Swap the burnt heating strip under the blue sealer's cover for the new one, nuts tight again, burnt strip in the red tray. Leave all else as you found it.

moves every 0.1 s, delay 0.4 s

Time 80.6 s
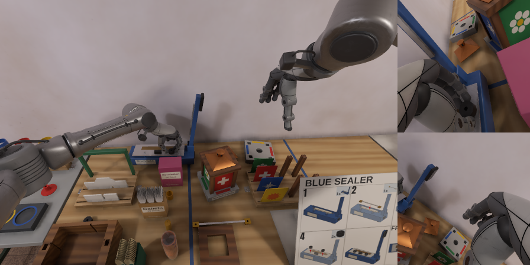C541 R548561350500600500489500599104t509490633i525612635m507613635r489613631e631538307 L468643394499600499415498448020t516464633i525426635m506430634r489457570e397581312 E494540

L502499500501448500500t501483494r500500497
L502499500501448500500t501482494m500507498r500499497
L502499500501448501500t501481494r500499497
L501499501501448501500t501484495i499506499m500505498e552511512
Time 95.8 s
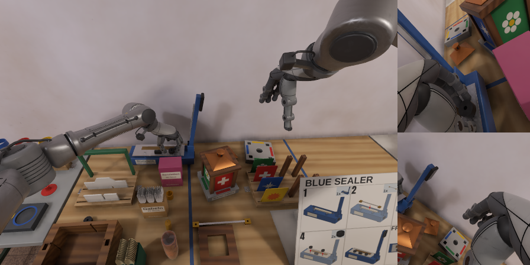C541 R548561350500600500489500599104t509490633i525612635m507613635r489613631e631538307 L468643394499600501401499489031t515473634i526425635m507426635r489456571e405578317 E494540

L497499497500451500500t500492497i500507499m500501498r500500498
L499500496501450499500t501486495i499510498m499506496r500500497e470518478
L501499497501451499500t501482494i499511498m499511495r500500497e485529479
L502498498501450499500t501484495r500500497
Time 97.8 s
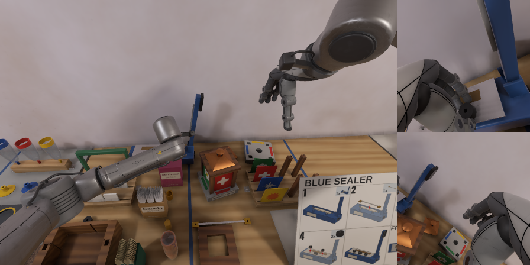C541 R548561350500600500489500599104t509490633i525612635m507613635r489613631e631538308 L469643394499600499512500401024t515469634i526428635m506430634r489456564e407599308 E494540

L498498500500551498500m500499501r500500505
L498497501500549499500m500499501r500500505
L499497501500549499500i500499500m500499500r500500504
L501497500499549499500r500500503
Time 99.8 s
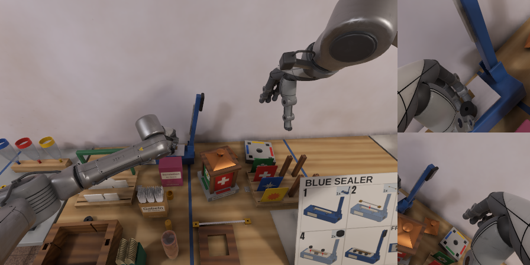C541 R548561350500600500489500599104t509490633i525612635m507613635r489613631e631538308 L469642394501600499501499400018t516465633i526429634m506433634r489456564e405599307 E494540

L500498500500478501500t500499500i500499500m500499500
L500499500500490501500t500500499i500498500
Lm500499500
Lt500500499i500498500m500499500
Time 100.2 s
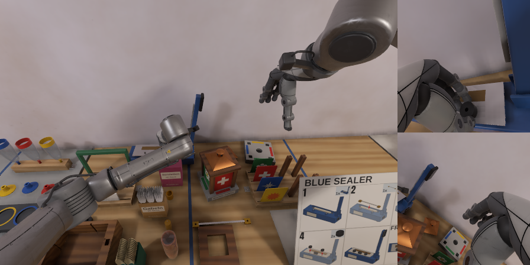C541 R548561350500600500489500599104t509490633i525612635m507613635r489613631e631538308 L469642394501600500563499422019t516467634i525429634m506433634r489455562e423604310 E494540

Lm500498500
L499499499500508500500m500498500
L499499499500528500500i500501500
L498499499500545500500i500502500e453492493
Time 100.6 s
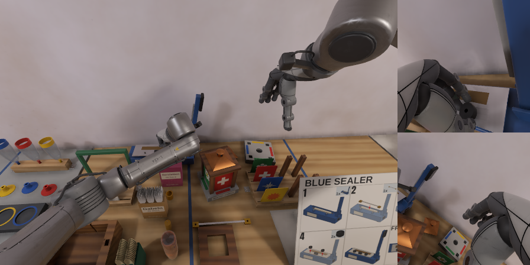C541 R548561350500600500489500599104t509490633i525612635m507613635r489613631e631538307 L469642394500600500569500428024t515469633i525427634m506432634r489455563e426604310 E494540

L497499498500552500500t500499500i500502500
L498499498500553499500
L498499499500553499500e459477496
L499498500500553498500
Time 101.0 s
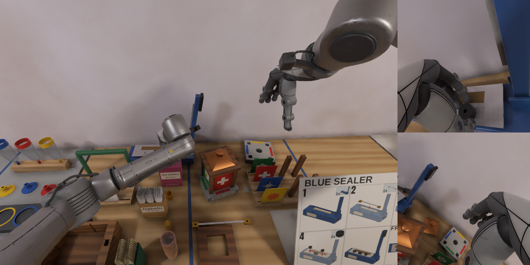C541 R548561350500600500489500599104t509490633i525612635m507613635r489613631e630538307 L469642394499600500539500408024t515469633i525428634m506429635r489455563e415603308 E494540

L499497500500553498500i500501500
L498497499500552498500
L497497500500550499500
L498497501499549499500
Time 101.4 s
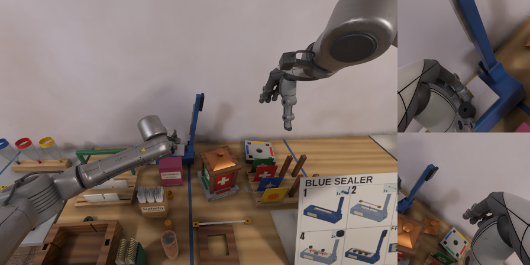C541 R548561350500600500489500599104t509490633i525612635m507613635r489613631e631538307 L469643394498600499463499407023t516468633i526428635m506429635r489455563e398593307 E494540

L499498500499549499500
L501497499499547498500t500501501i500499500m501500501r500501509
L502497498499537498500t500498501m501499501
L501497497499520499500t501494501r500501506
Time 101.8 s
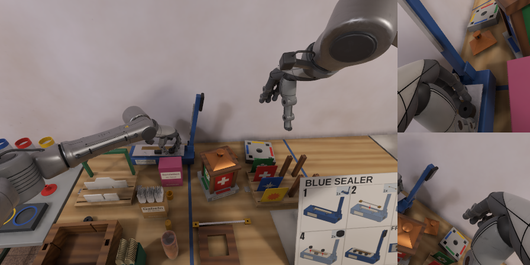C541 R548561350500600500489500599104t509490633i525612635m507613635r489613631e631538307 L468643394498600500410498456024t516468633i526427635m506429635r489455563e397579313 E494540

L499498498500488501500t500496500m500501499
L498499498500461501500t500496499i499503500m500504499r500500499
L498499497500451500500t501489496i499506499m500507498r500500497
L500499496500450499500t501482493i499510497m499510496r500500497e473519479
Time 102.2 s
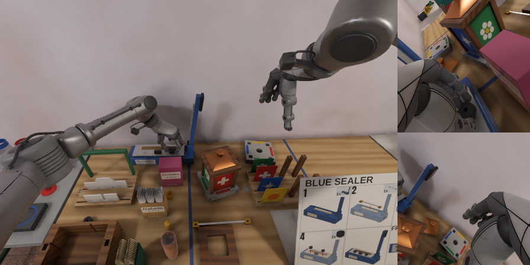C541 R548561350500600500489500599104t509490633i525612635m507613635r489613631e631538307 L469642394501600500400501507024t516468634i526426635m507429635r489456571e410576320 E494540

L502499497501450499500t501483494m499511496r500500497e486531479
L502498497502450499500t501483494i499510498m499511496r500500497
L502498498502449499500t501482494m500510497r500500497
L502498499501447500500t501482494r500500497
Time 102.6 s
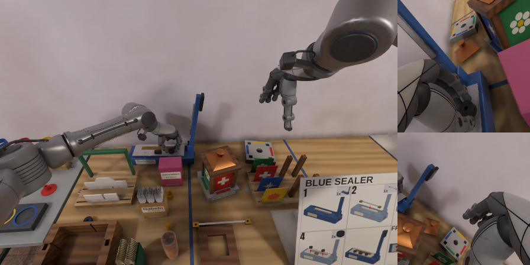C541 R548561350500600500489500599104t509490633i525612635m507613635r489613631e631538307 L468642394499600499415498447019t516464633i525428635m507430635r490457569e396580312 E494540

L502498499501446500500t501482494r500499497
L502498500502446500500t501481494r500499497
L502498500501447500500t501481494r500499497
L502498500501448501500t501484495i499506498m500507497e550505514
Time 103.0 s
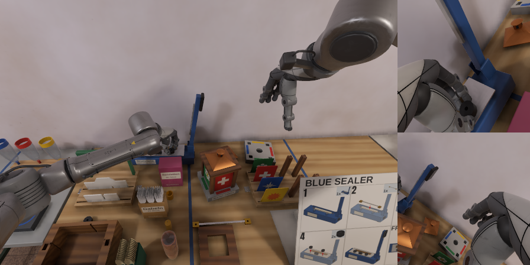C541 R548561350500600500489500599104t509490633i525612635m507613635r489613631e631538307 L469642394500600499473499404018t516465634i526429635m506432635r490456565e399595307 E494540

L501498500501458501500t500494498i500502499m500502499r500500501
L501498500501474501500t500499500i500499500m500499500
L500498501501505501500t500499500
L499498501501534501500t500500499i500499500m500499500e465492496
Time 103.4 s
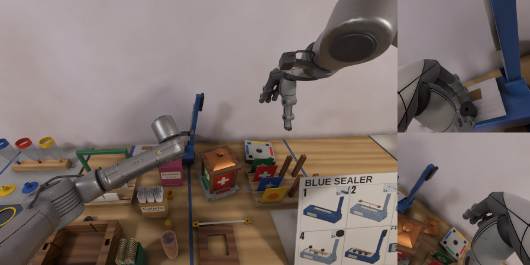C541 R548561350500600500489500599104t509490633i525612635m507613635r489613631e631538308 L469642394501600499548499412019t516466634i526430635m506433635r489455561e417602309 E494540

L498499499501549500500t500499499i500498500m500499500
L498499498500553499500t500501499i500496500m500497500
L499498499500553499500t500502500m500497500e457478494
L499498499500553499500i500499500
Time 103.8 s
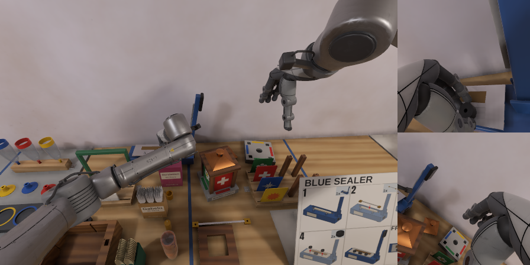C541 R548561350500600500489500599104t509490633i525612635m507613635r489613631e630538307 L469642394499600500546500411023t515469634i526429635m506431635r489455563e416601310 E494540

L499498499500553498500t500502500i500501500m500498500r500501501
L499498499500553498500r500501504
L498497500500551498500t500502500r500501506
L498497501500549499500m500499500r500500506
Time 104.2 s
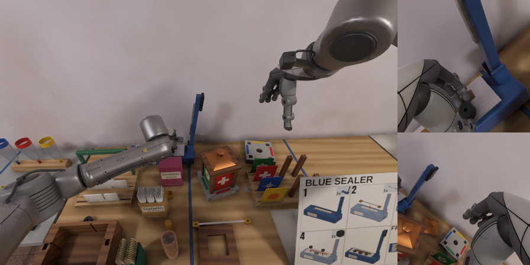C541 R548561350500600500489500599104t509490633i525612635m507613635r489613631e631538307 L469642394498600499471499404028t515470634i526425635m506428635r489455563e399592307 E494540

L499497501499549499500i500499500
L501496500499549499500i500498500m501500500r500500503
L502496498499541498500t500497500m500504500
L502497498499529498500t501494500m500508500r500500501
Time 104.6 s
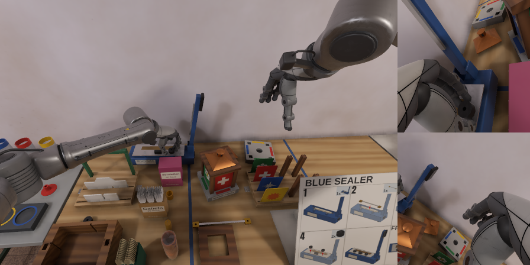C541 R548561350500600500489500599104t509490633i525612635m507613635r489613631e631538307 L468643394498600500413498450030t515472634i526426635m506426635r490457569e396578313 E494540

L500498498500501500500t501491500i500499500m500510500
L499499498500470501500t501491501m500501500
L497499497500454500500t500497499i500502500m500501499r500500499
L498500496500452499500t500490496i499506499m499506496r500500497e468510481
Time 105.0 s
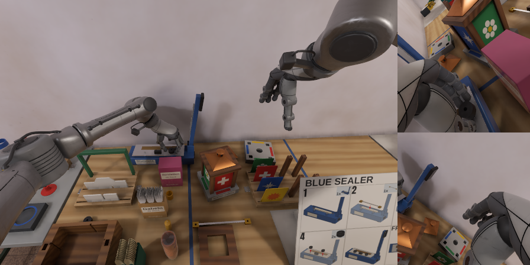C541 R548561350500600500489500599104t509490633i525612635m507613635r489613631e631538307 L469642394500600500400500507027t515470634i526424635m507430635r490457572e410576320 E494540

L501500497500452499500t501484493i499510498m499513494r500500497e482527479
L502499498501451499500t501486494r500500497
L502498498502449499500t501484495i499508499m500513496r500500497e506539485
L502498498502448500500t501484495r500500497
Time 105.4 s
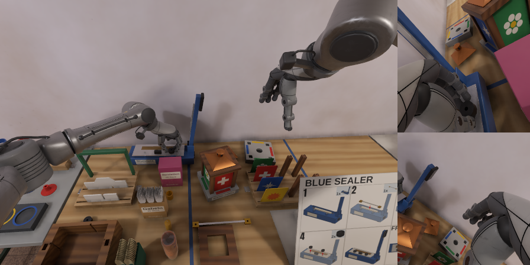C541 R548561350500600500489500599104t509490633i525612635m507613635r489613631e631538307 L468642394499600499411498454021t516465634i525426635m507429636r490457570e397578313 E494540

L502498499501447500500t501483495i499506499m500511496r500500497
L502499499501446500500t501483494r500500497
L501499499501446500500t501482494r500499497
L501498500501446501500t501482494r500499497e552513511
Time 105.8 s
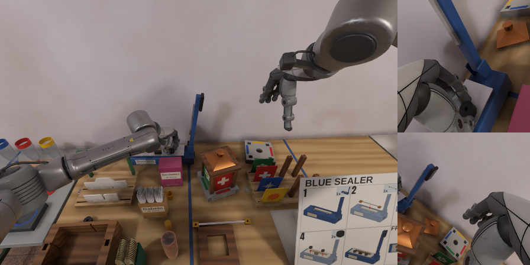C541 R548561350500600500489500599104t509490633i525612635m507613635r489613631e631538307 L469642394500600499464499407019t516466633i525429635m507432635r490456566e398593307 E494540

L501498500501453501500t500490497i500503499m500506498r500500499
L501498500501465501500t500499500i500501500m500501500r500501502
L500498500501479501500t500500499i500499500m500499500
L500499500501491501500t500499500i500498500m500499500
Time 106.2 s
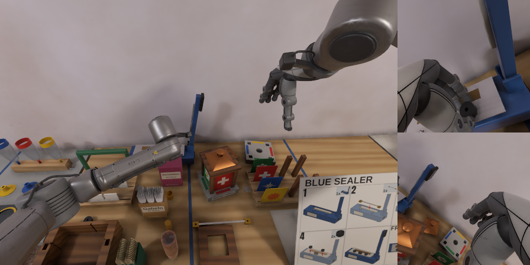C541 R548561350500600500489500599104t509490633i525612635m507613635r489613631e631538308 L469642394501600499541499409019t516466633i525430635m507433635r490456562e415602309 E494540

Lt500499500m500499500
L499498499500499500500t500499500i500498500m500499500
L499499499t500501499i500498500m500497499
Li500499500
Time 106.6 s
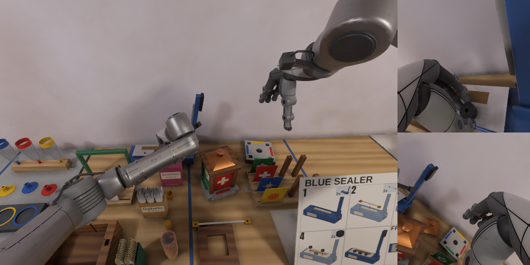C541 R548561350500600500489500599104t509490633i525612635m507613635r489613631e631538307 L469642394500600500569500428023t515469634i525429635m507431636r490457564e426604311 E494540

L499499499500509500500m500498500
L499498499500528500500i500501500e470496496
L498499499500542500500m500498500r500500502
L498499498500547499500t500501501m500498500r500500503
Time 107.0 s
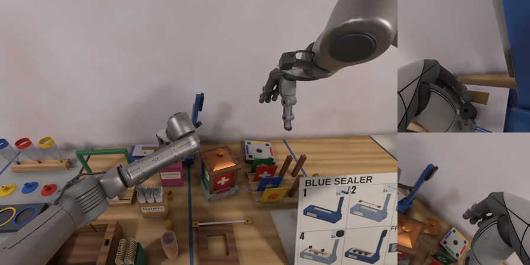C541 R548561350500600500489500599104t509490633i525612635m507613635r489613631e631538307 L469642394500600500570500428027t515471633i525427635m507429635r490457564e426603311 E494540

L498499498500548499500t500502501i500499500r500500504e455485492
L499498499500549499500r500500504
L499498499500549499500r500500503
L499498499500549498500r500500502
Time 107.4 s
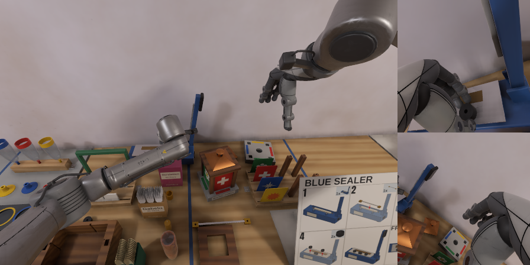C541 R548561350500600500489500599104t509490633i525612635m507613635r489613631e631538307 L469642394499600499524499403028t515471633i525428635m507427635r490457566e411601308 E494540

L498498499500548498500t500501500
L498498500500547498500r500500501
L498498500499547499500
L498497501499547499500
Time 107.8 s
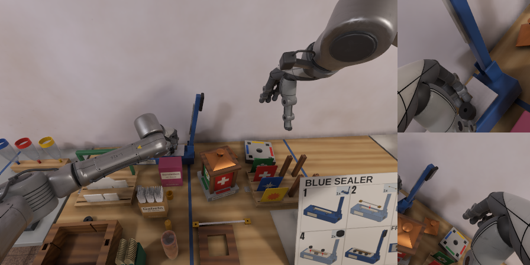C541 R548561350500600500489500599104t509490633i525612635m507613635r489613631e631538307 L469642394498600499454499411030t515472634i525426635m507426635r490457570e397591307 E494540

L500496500500542498500t500498500i500501500m500503500
L502496499500532498500t501494500i500499500m500506500
L501498498500511499500t501491500m500509500
L499499498499481500500t502490500m500501500
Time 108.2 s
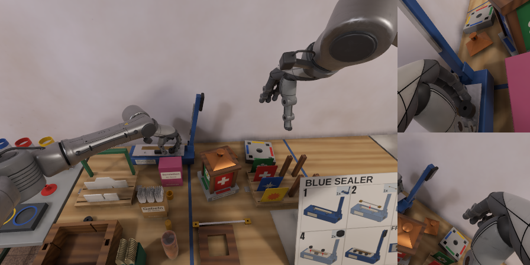C541 R548561350500600500489500599104t509490633i525612635m507613635r489613631e631538307 L468642394498600500408498461031t515473634i525425635m507426635r490457571e398579314 E494540

L498499497499460501500t500498499i500502500m500501499
L499499496500453500500t500491497i499506499m499505497r500500497e479520481
L501499497501451499500t501486494i499510498m499511495e490532480
L502499498501450499500t500486495r500500497
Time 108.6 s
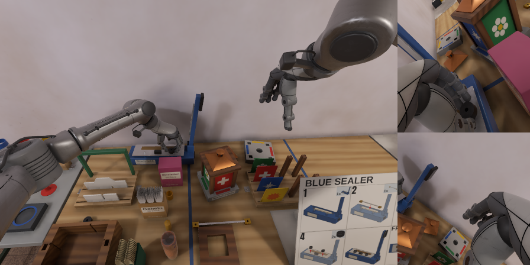C541 R548561350500600500489500599104t509490633i525612635m507613635r489613631e631538307 L468642394499600500403499475023t516467634i525424635m507431636r490457571e401578315 E494540

L502499499502449500500t500484495i499509498m500511496r500500497
L502499499502448500500t500484495m500510497r500500497
L501499499502447500500t500484495m500509497r500500497
L501499500501447500500t500483494r500499497
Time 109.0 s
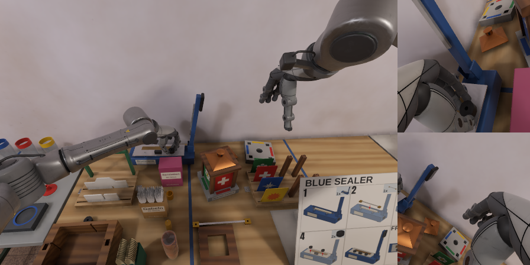C541 R548561350500600500489500599104t509490633i525612635m507613635r489613631e631538307 L468642394499600498443498418018t516464633i525428635m506432634r490457568e395588308 E494540

L501499500501451501500t500483494r500499497
L501498500501463501500t500482494r500499497e537507509
L500498500501477501500t500482494
L500496500501489501500t500482494r500499498
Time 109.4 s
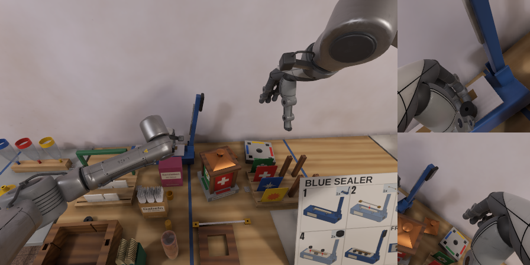C541 R548561350500600500489500599104t509490633i525612635m507613635r489613631e631538308 L469642394501600499515499401018t516466633i525429635m507433635r490456564e408601307 E494540

L499495500t500482494m500507497
L499495500t500482494r499498499
L499497500t500482494
Lt500482494
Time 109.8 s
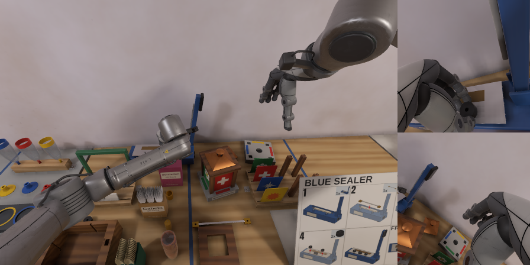C541 R548561350500600500489500599104t509490633i525612635m507613635r489613631e631538308 L469642394500600500551500414018t516466633i525430635m507434635r489455561e418603309 E494540

Lt499487496i500505499m500506498
L499496499t499489497i500504499m500505498
L497488497500502500500t498489497
L493480495500506500500t498489497
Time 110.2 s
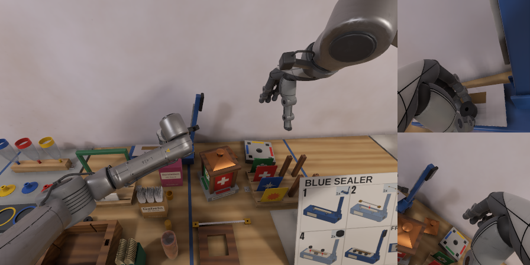C541 R548561350500600500489500599104t509490633i525612635m507613635r489613631e631538307 L469641394500600500551500414018t516465633i525429635m507433635r489453560e419602310 E494540

L488478493501512500500t499488497i499506499m500507498
L482480490502516500500t499488497
L480482489502518500500t499486496m499508497
L480482489502519501500t499484495i499507498m499509496e462488489
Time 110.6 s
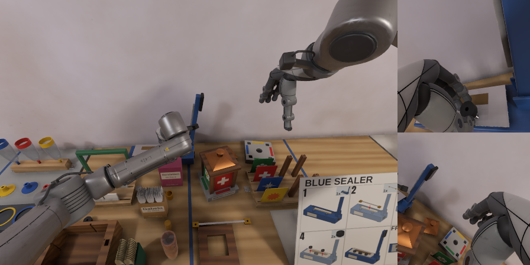C541 R548561350500600500489500599104t509490633i525612635m507613635r489613631e631538307 L468636393499600500548500412019t516465633i526429635m507432635r489453560e416601310 E494540

L480482489502519500500t499482494i499508498m499510496
L480482489502519500500t499481494
L480483488502519500500t499481493i499509497m500510496
L480484487502518500500t499481493i499510497
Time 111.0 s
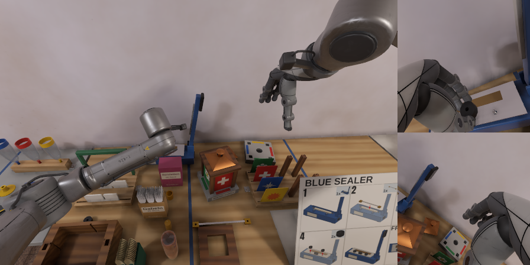C541 R548561350500600500489500599104t509490633i525612635m507613635r489613631e631538307 L460629390499600504523504403018t516465634i525429635m507433635r489453560e401598305 E494540

L480486484501518499500t499481494
L480489481501519499500t499481494
L481492479501519499500t499481494
L481495475501519499500t499481494
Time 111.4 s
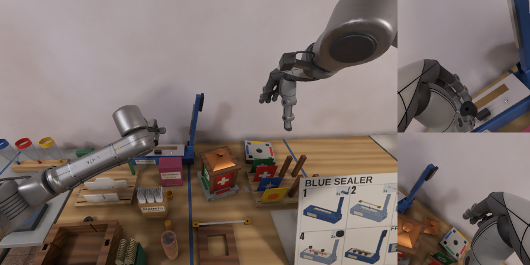C541 R548561350500600500489500599104t509490633i525612635m507613635r489613631e631538307 L451621384500600508492507401018t516465633i526429635m507433635r489453560e386593298 E494540

L481498471501519499500t499481493
L481503467500519499500t499481493
L481509462500518499500t499481493
L482513458500518499500t499481494
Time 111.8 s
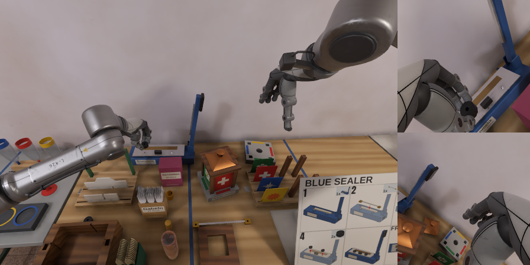C541 R548561350500600500489500599104t509490633i525612635m507613635r489613631e631538307 L445618376502600509468509406018t516465634i526429635m507433635r489453560e372588287 E494540

L483517454499518500500t499481494e474481462
L484520452499518500500t499481494e477477464
L485522453499518500500t499481493
L486522456499518500500t499481493
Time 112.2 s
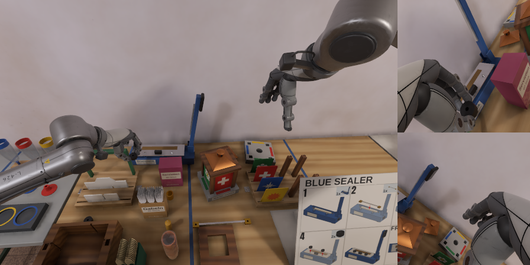C541 R548561350500600500489500599104t509490633i525612635m507613635r489613631e631538307 L436622359506599509441511420018t516465634i526429635m507433635r489453560e359582272 E494540

L488522461498518500500t499481493
L490521467498518501500t498481493
L492521474498519501500t498481493
L495520481498519502500t498481493
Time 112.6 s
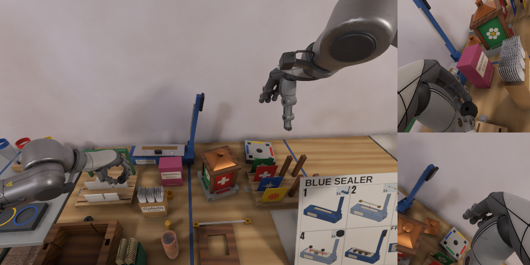C541 R548561350500600500489500599104t509490633i525612635m507613635r489613631e631538308 L431630342507599508424510436018t516465634i526429635m507433635r489453560e350572257 E494540

L498519488497519503500t498481493
L500519494497519503500t498481493
L502518499498519503500t498481494
L503519500499518504500t498481494
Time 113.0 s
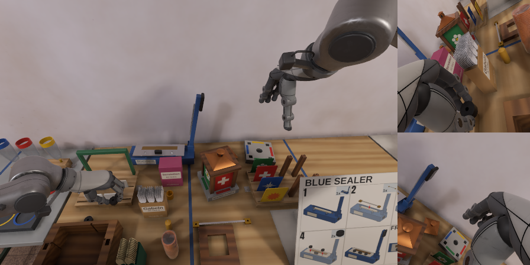C541 R548561350500600500489500599104t509490633i525612635m507613635r489613631e631538308 L427639330507600504409508459018t516465633i526429635m507433635r489453560e349566254 E494540

L503521501500516504500t498481494
L502523500500514503500t498481493
L501520500t498481493
L500515500500503501500t498482494
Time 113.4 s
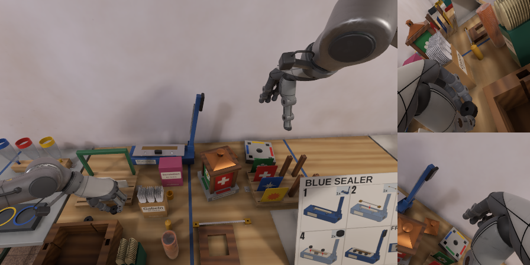C541 R548561350500600500489500599104t509490633i525612635m507613635r489613631e631538308 L428647329503600501401503485018t516465634i526429635m507433635r489453560e352570261 E494540

L500511499t497488496i499506498m500507497
L500508499t498492498i499504499m500505499
Lt500498500i500501500m500501500
Lt500499500i500499500m499500500
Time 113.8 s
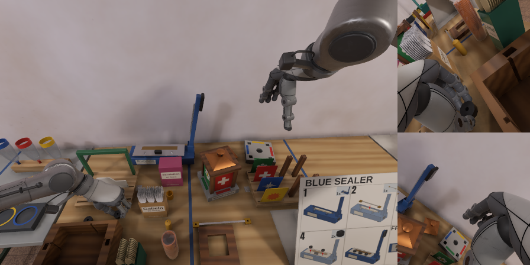C541 R548561350500600500489500599104t509490633i525612635m507613635r489613631e631538308 L428656329500600500400500499018t516465634i526429635m507433635r489453560e355576265 E494540

Lt500500499m500499500
Lt500500499i500499500m500499499
Li500499500m500499499
Lt500503500i500496500m500496499
